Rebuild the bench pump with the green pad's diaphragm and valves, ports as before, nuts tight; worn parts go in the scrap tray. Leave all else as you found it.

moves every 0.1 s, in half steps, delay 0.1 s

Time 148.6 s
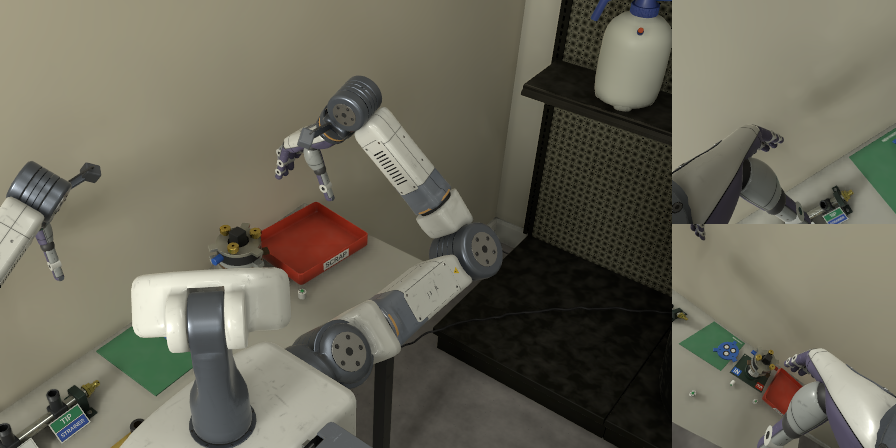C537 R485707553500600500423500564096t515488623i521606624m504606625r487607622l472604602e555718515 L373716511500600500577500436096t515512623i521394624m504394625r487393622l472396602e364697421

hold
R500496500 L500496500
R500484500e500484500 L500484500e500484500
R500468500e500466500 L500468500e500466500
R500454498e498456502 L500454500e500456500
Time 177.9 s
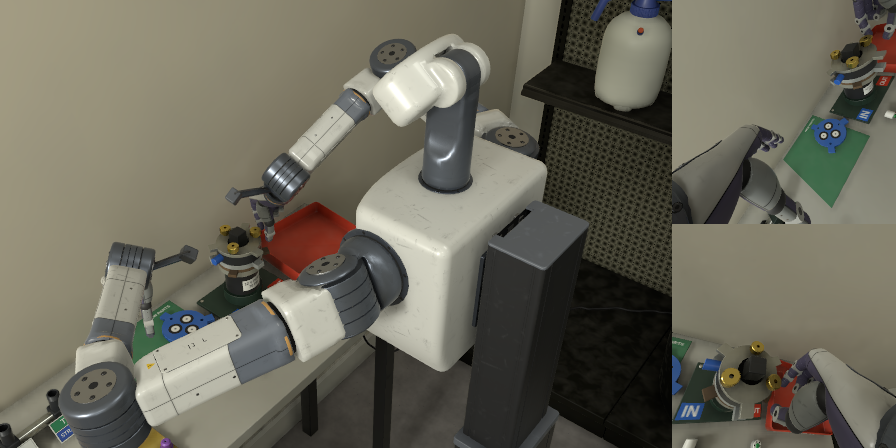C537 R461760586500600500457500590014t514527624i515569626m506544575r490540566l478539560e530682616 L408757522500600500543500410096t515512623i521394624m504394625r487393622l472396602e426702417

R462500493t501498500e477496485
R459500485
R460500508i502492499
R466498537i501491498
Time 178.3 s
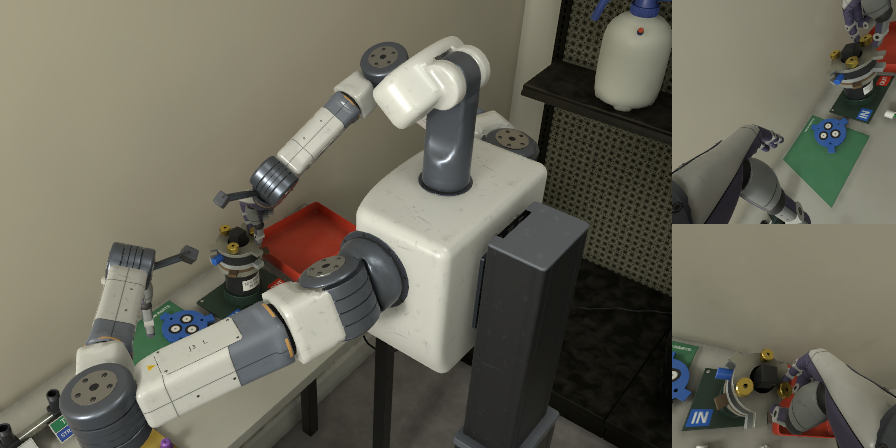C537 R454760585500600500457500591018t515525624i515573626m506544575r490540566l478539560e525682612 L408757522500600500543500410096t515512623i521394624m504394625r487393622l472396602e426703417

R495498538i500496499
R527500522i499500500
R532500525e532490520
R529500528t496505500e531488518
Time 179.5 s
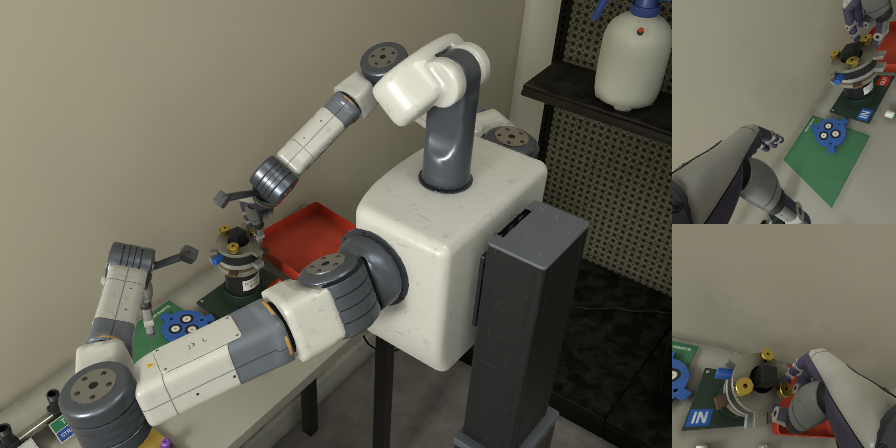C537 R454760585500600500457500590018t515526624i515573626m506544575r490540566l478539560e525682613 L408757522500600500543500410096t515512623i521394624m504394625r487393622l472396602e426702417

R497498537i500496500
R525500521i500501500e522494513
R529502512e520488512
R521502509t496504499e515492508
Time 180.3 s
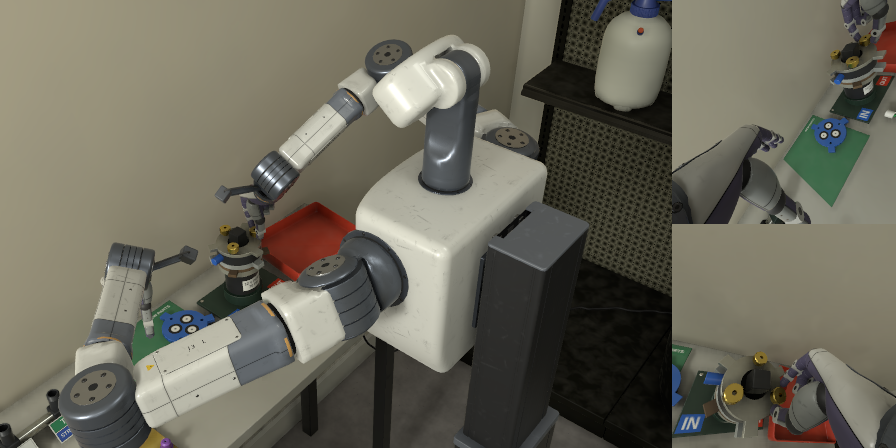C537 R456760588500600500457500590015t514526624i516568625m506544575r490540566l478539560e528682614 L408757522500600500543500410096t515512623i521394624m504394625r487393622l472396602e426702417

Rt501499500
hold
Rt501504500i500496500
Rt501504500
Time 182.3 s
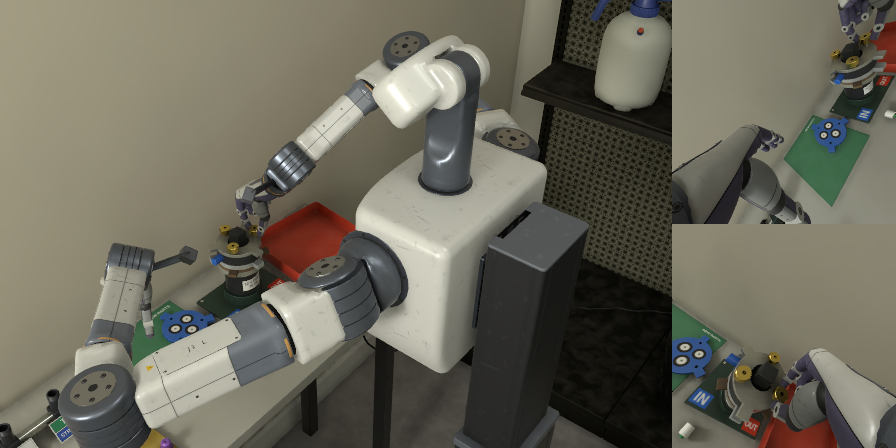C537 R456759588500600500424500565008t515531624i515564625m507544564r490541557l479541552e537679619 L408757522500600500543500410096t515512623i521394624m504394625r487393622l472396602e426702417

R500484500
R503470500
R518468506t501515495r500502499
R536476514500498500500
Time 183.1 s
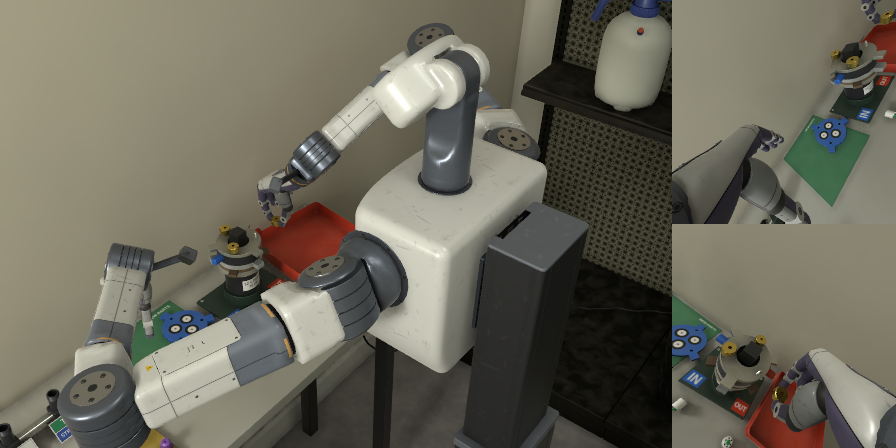C537 R469758593499600500422500562009t515531624i515564625m507545563r490543556l478542551e549677623 L408757522500600500543500410096t515512623i521394624m504394625r487393622l472396602e426702417

R583554530500492500500e584530515
R584554531500494500500
R584554531499494498500e603544507
R584552531499492498500e607546499
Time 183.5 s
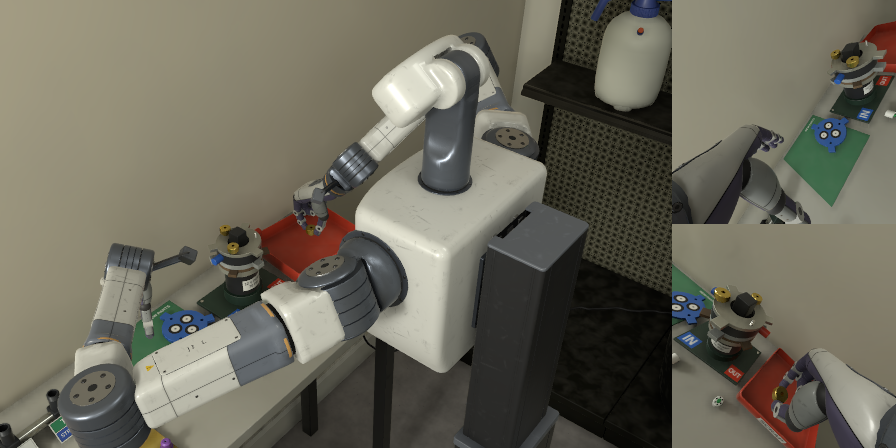C537 R487769600499600500419500558009t515531624i515564625m507545563r490543556l478542551e569684627 L408757522500600500543500410096t515512623i521394624m504394625r487393622l472396602e426702417

R585554533500492500500e610544488
R584552531501494502500e602534481
R582552532500494500500e597526475
R580554529500494500500e586524472
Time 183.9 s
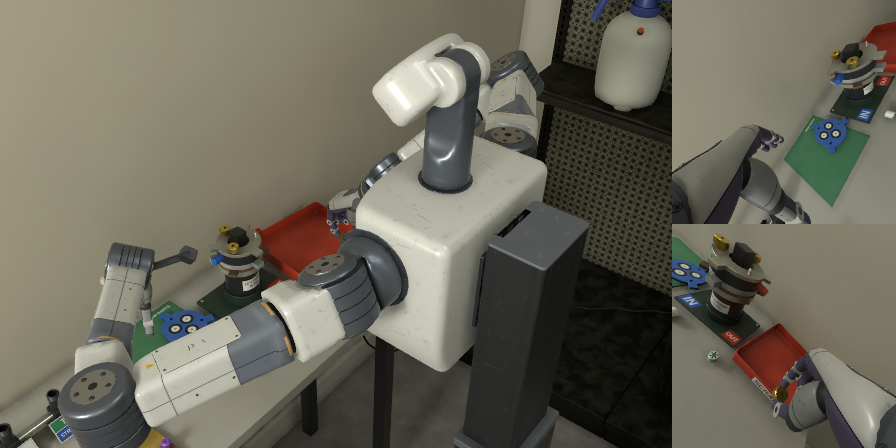C537 R506781607499600500416500554009t515531624i515564625m507545563r490543556l478542551e592693625 L408757522500600500543500410096t515512623i521394624m504394625r487393622l472396602e426702417

R571554529500494500500e570514475
R559552523500494500500
R539550515
R522548507
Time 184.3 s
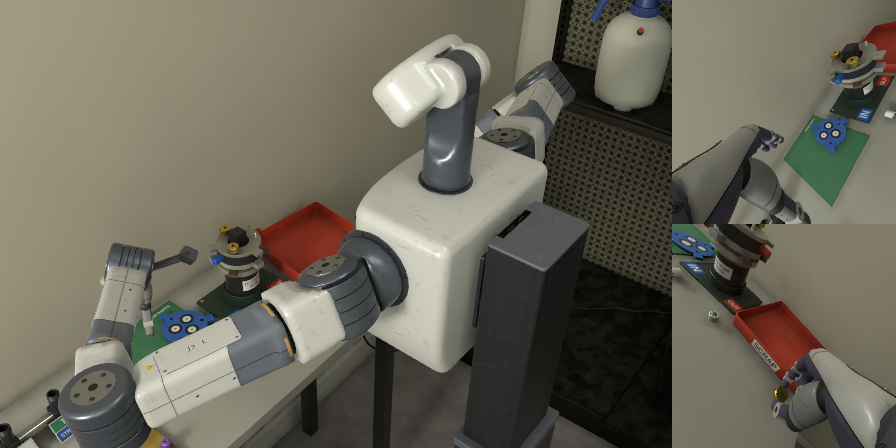C537 R520792612500600500413500550009t515531624i515564625m507545563r490543556l478542551e607696620 L408757522500600500543500410096t515512623i521394624m504394625r487393622l472396602e426702417

R508540504
R501530502
R497516500
R499504498
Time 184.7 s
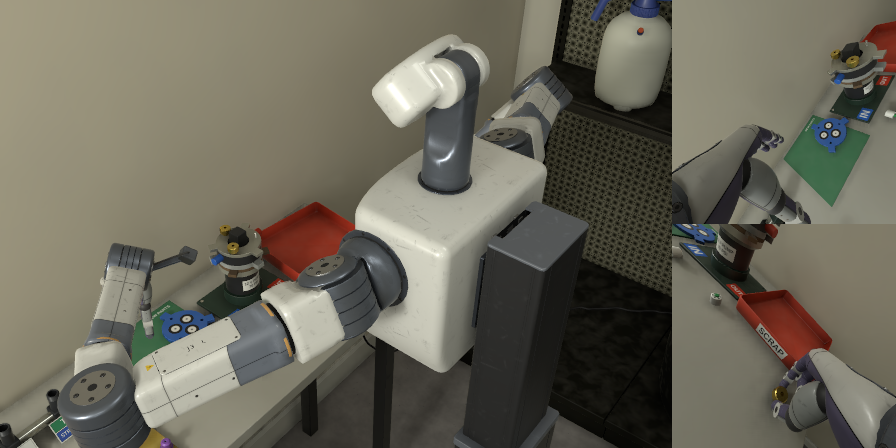C537 R522800613500600500413500550009t515531624i515564625m507545563r490543556l478542551e606700620 L408757522500600500543500410096t515512623i521394624m504394625r487393622l472396602e426702417

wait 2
Rt501511497i502488497
R500498503t500504499i501496499
Rt500499500i500501500
R500496500t500497500i500503500
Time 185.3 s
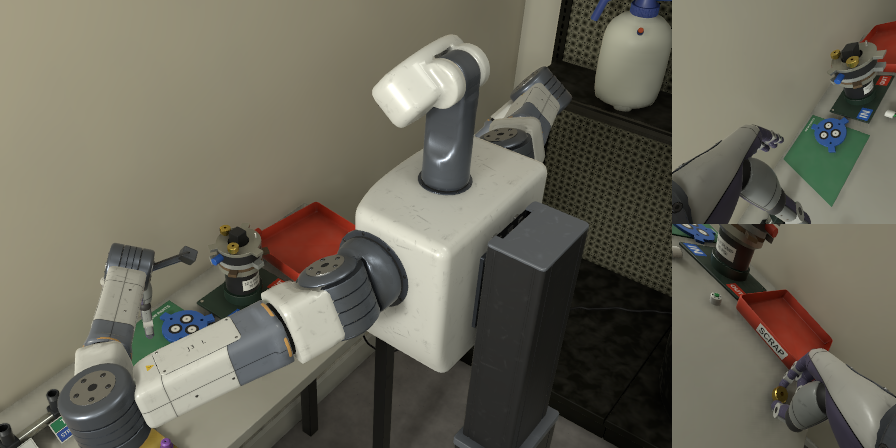C537 R522800613500600500413500550010t515530624i515564625m507545563r490543556l478542551e605700620 L408757522500600500543500410096t515512623i521394624m504394625r487393622l472396602e426702417

R500484500
R499470498
R495460497500498500500t500498500m500499503r500499502l500499501
R488456495m500499507r500497503l501497503
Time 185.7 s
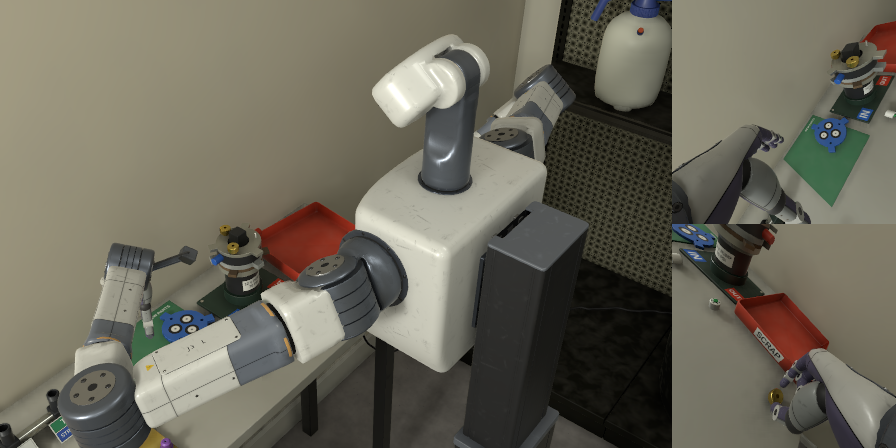C537 R521796613500600500413500550014t515528624i515567625m507545563r490543556l478542551e607698620 L408757522500600500543500410096t515512623i521394624m504394625r487393622l472396602e426702417

R473452486500496500500i500501500m500498507r500498506l501498505
R455448478500494500500m500498504r500499504l500499503
R434450469500492500500m500499504l500500502e450490521
R424452463500490500500m500500502r500500502l500501503e428488527
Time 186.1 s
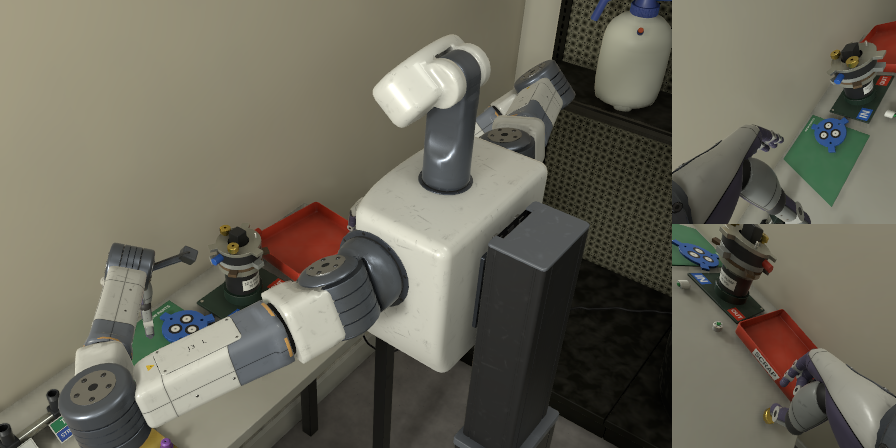C537 R514785609499600500412500547014t515526624i515568625m507542570r490540561l478539555e607696620 L408757522500600500543500410096t515512623i521394624m504394625r487393622l472396602e426702417

R418452459502490499500m500500502e418486527
R417452458500490500500m500501502r500500502e417486523
R415452459500488500500r500500502l500500501e411482518
R417454461500488500500r500500502e408480512
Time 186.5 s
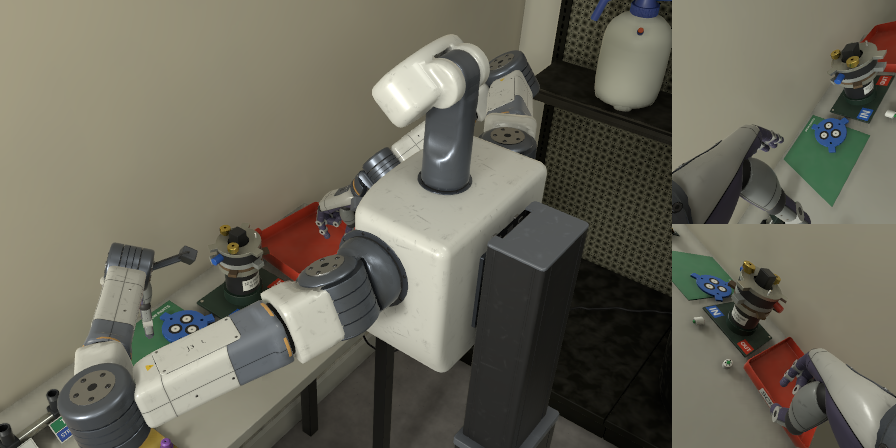C537 R496775601500600500408500540014t515526624i515568625m507543573r490540563l478540558e590693626 L408757522500600500543500410096t515512623i521394624m504394625r487393622l472396602e426702417

R415452459500490500500m499501501r500500502e408478509
R418454459500490500500l501500501e412478501
R417452458500488500500r500500501e414472497
R417452461500488500500l501499501e413472490
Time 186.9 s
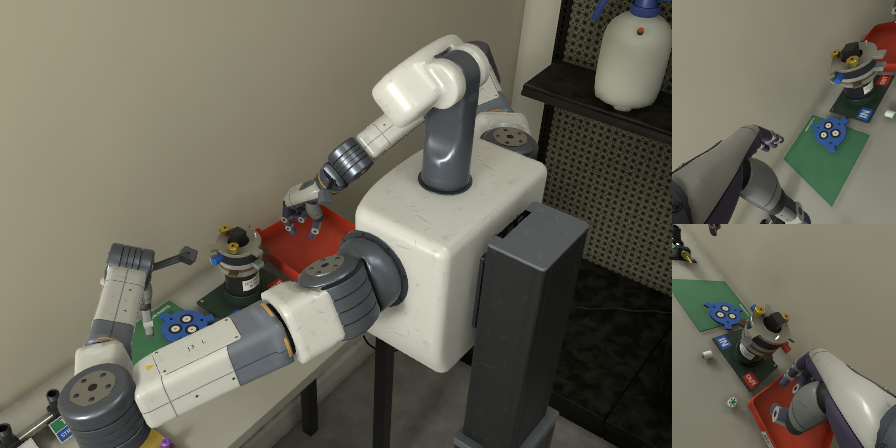C537 R479764592500600500405500532015t515526624i515568625m506543574r490540566l478540559e570688627 L408757522500600500543500410096t515512623i521394624m504394625r487393622l472396602e426702417

R415452459500490500500e416468487
R415452459498490501500e418468480
R418454459500490503500
R422460461501490502500
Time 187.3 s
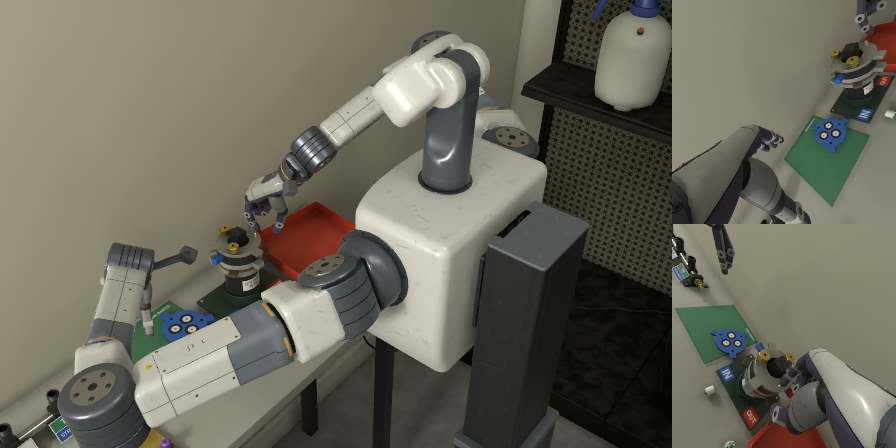C537 R460754583500600500403500524015t515526624i515568625m506544574r490540566l479539560e551681624 L408757522500600500543500410096t515512623i521394624m504394625r487393622l472396602e426702417

R428472464500490500500
R439492471500492500500
R462512483500494500500e462502483
R486522493 L500500500
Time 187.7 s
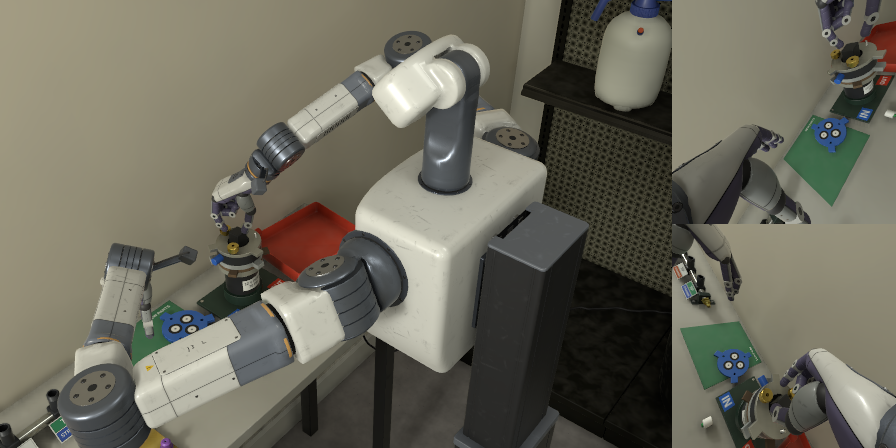C537 R446750576500600500402500517015t515526624i515568625m506544574r490540566l479539560e537679619 L408757522500600500543500410096t515512623i521394624m504394625r487393622l472396602e426702417

R499516498
hold
hold
hold
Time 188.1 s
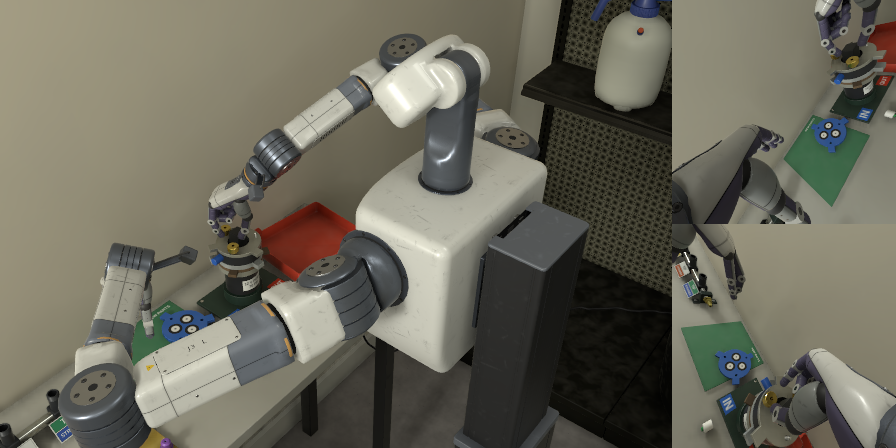C537 R445753575500600500401500517015t515526624i515568625m506544574r490540566l479539560e534680618 L408757522500600500543500410096t515512623i521394624m504394625r487393622l472396602e426702417

hold
hold
hold
R500518500
R500536500
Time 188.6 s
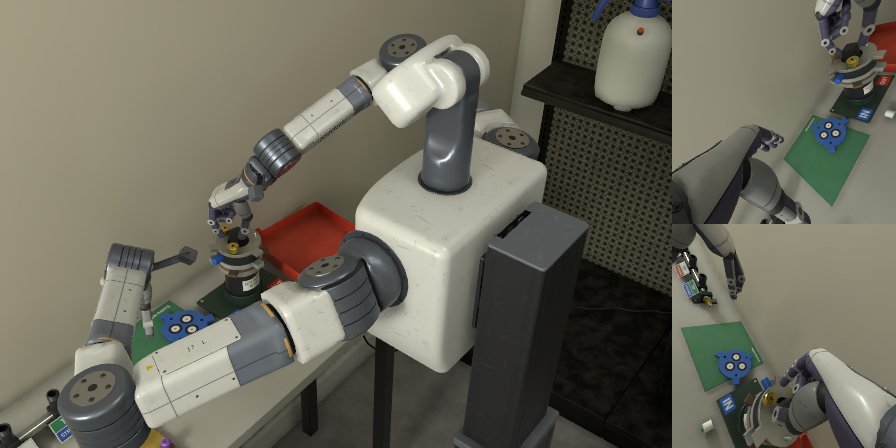C537 R445753575500600500401500517015t515526624i515568625m506544574r490540566l479539560e535680618 L408757522500600500543500410096t515512623i521394624m504394625r487393622l472396602e426702417

R498542501
R501534502
R510520494
R520506486
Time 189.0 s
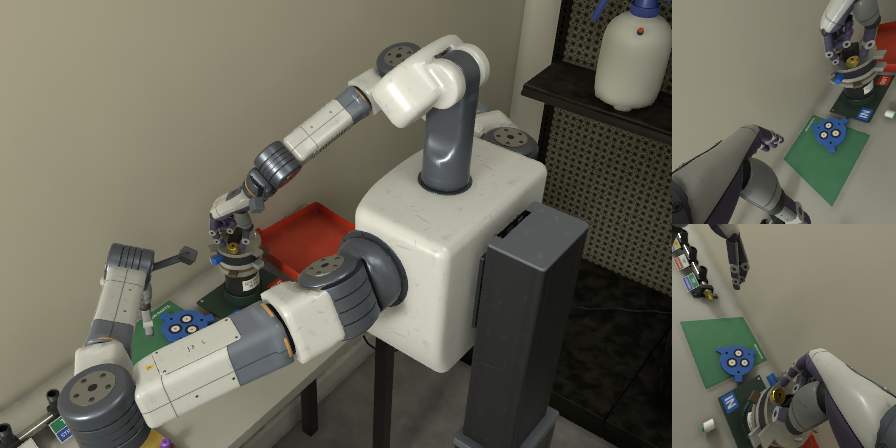C537 R445760575500600500401500517015t515526624i515568625m506544574r490540566l479539560e534685618 L408757522500600500543500410096t515512623i521394624m504394625r487393622l472396602e426702417

R525500476
R518500472t500499501
R471500488i500493499e471496485
R428498508i500493499e455492475
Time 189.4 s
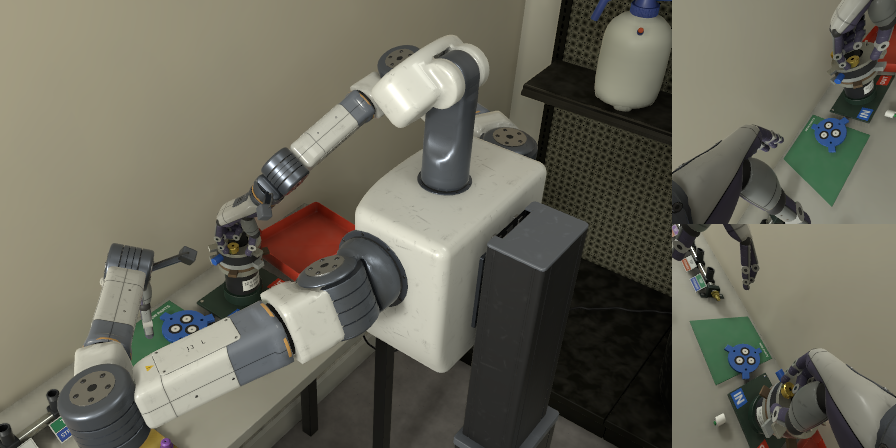C537 R449761571500600500401500517018t515526624i515573626m506544574r490540566l479539560e534687618 L408757522500600500543500410096t515512623i521394624m504394625r487393622l472396602e426702417

R450498519i500498500
R499502524
R517500535i500501500
R515500542t495502499
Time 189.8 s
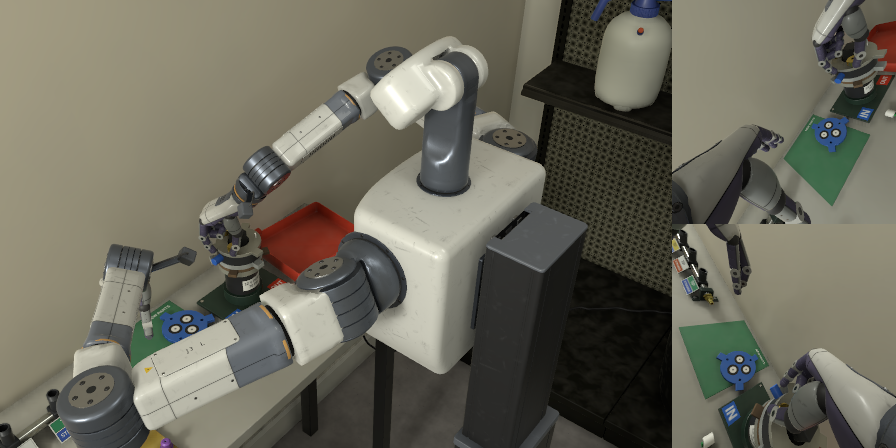C537 R440761573500600500401500517017t519524625i515568625m506544574r490540566l479539560e530686616 L408757521500600500543500410096t515512623i521394624m504394625r487393622l472396602e426703417

R531500531t492504499
R548502507t492508498
R532502478t498503499e514498507
R504498465t501500500e488496495
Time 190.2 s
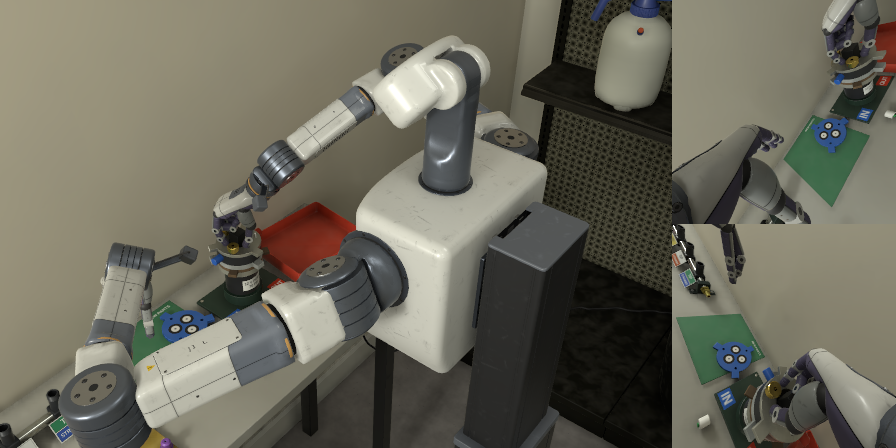C537 R447761578500600500401500517016t514525624i516568625m506544574r490540566l479539560e537686619 L408757522500600500543500410096t515512623i521394624m504394625r487393622l472396602e426703417

R505500456i500496500e484498493
R509500461i501492499
R471500485i501490499
R430500510i501492499
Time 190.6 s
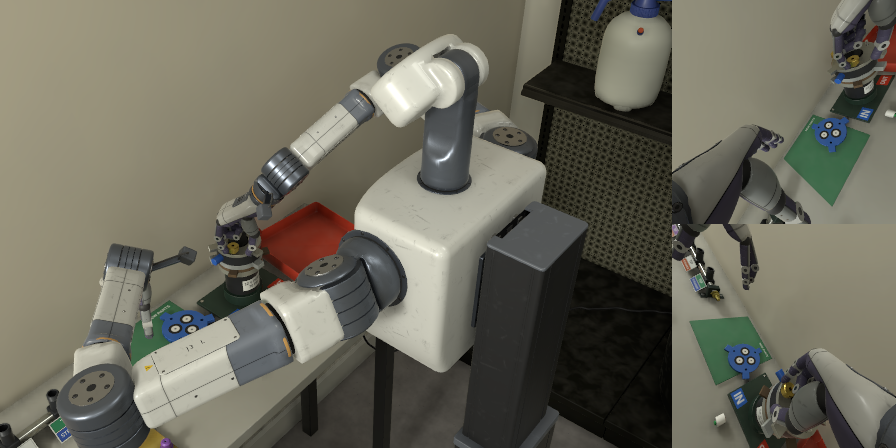C537 R449761571500600500401500517018t514525624i515573626m506544574r490540566l479539560e534685618 L408757521500600500543500410096t515512623i521394624m504394625r487393622l472396602e426702417

R452500520i500498500
R499502524i499501500
R516500534i499502500
R515500542e524494513
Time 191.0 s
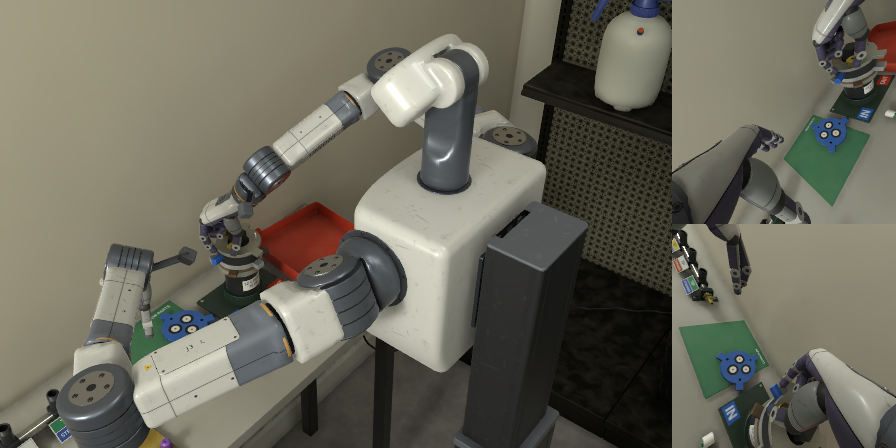C537 R440761573500600500401500517016t519524625i516567625m506544574r490540566l479539560e530686616 L408757521500600500543500410096t515512623i521394624m504394625r487393622l472396602e426702417

R531500531t492504499i500501500e533492517
R549502508t492508499e540492519
R533502480t498504499
R504498465t501500500
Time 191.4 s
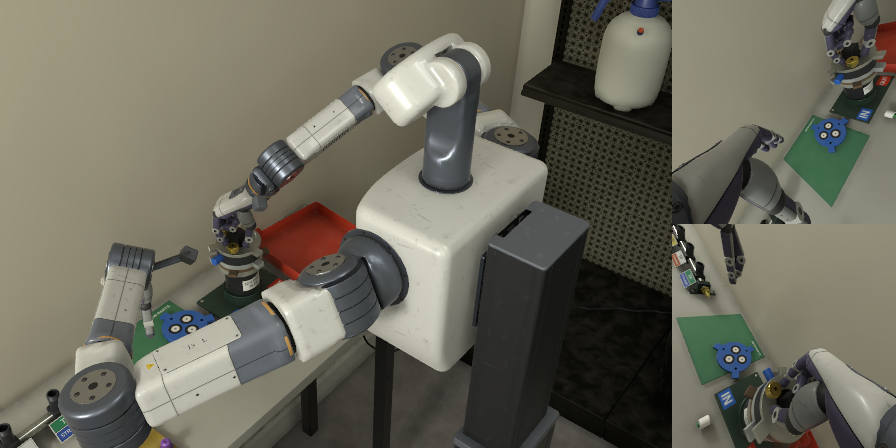C537 R447761578500600500401500517016t514525624i515568625m506544574r490540566l479539560e537685619 L408757522500600500543500410096t515512623i521394624m504394625r487393622l472396602e426702417

R505498456
R509500461i501492499
R470500483i501489499
R430500510i500491499
